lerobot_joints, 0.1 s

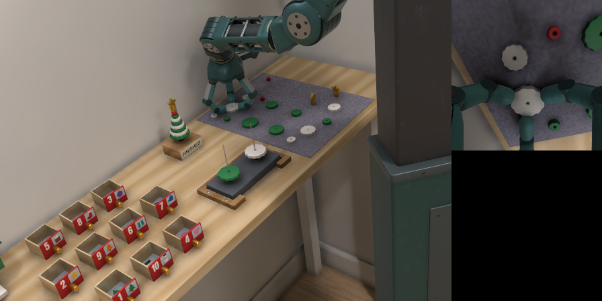R joints -44 27 55 -35 -58 -119, 467 297 855, 0 0 -100, -100 9 0, 35, tips 0 -25 136, 23 13 137, -23 13 136. Torso joints 813. Base. Camera -827 353 1592, 83 -1 -55, -13 -98 -17
{"j1.pos": -43.7, "j2.pos": 26.5, "j3.pos": 55.4, "j4.pos": -34.6, "j5.pos": -58.2, "j6.pos": -118.5, "grip.pos": 24, "thumb_x.pos": 0.0, "thumb_y.pos": -24.8, "thumb_z.pos": 136.2, "index_x.pos": 23.0, "index_y.pos": 13.3, "index_z.pos": 136.5, "middle_x.pos": -22.9, "middle_y.pos": 13.2, "middle_z.pos": 136.4, "t1.pos": 812.7, "forward.pos": 0.0, "left.pos": 0.0, "turn_left.pos": 0.0}

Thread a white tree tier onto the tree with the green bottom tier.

{"j1.pos": -43.7, "j2.pos": 26.6, "j3.pos": 55.1, "j4.pos": -34.6, "j5.pos": -58.2, "j6.pos": -118.5, "grip.pos": 22, "thumb_x.pos": 0.0, "thumb_y.pos": -27.8, "thumb_z.pos": 136.2, "index_x.pos": 22.0, "index_y.pos": 13.3, "index_z.pos": 136.5, "middle_x.pos": -20.9, "middle_y.pos": 12.2, "middle_z.pos": 136.4, "t1.pos": 812.6, "forward.pos": 0.1, "left.pos": 0.0, "turn_left.pos": 0.0}
